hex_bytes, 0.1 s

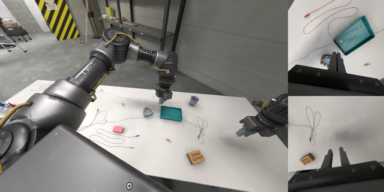R 477 460 191, 0 100 0, 100 0 -4, 22. L 116 493 422, 0 100 1, 46 1 -89, 1. Base. Head 26 46. Camera 603, 0 72 69, 100 0 0

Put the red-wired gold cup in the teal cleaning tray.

800800800800800800CC27F68A789A7F88086F9FF5800800800800800
